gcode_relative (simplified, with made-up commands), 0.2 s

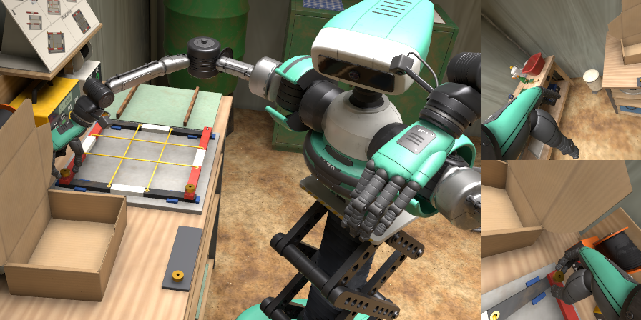R 601 -456 922, -1 -1 -100, 100 -9 -1, 30, tips 15 24 125, 24 69 126, 7 70 125, -10 40 64, -21 39 58. L 412 323 1268, 0 0 -100, -100 0 0, 96, tips 15 12 123, 21 -106 124, 4 -106 125, -13 -107 122, -28 -104 102. Base. Camera 933 633 1701, -54 -64 -55, -80 59 9

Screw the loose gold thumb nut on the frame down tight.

T1 G91 G1 X0.5 Y0.3 Z0.2 A0.1 B-0.1 C17.9 S30.1
T1 M100 (ring) 1.0 -0.7 0.7
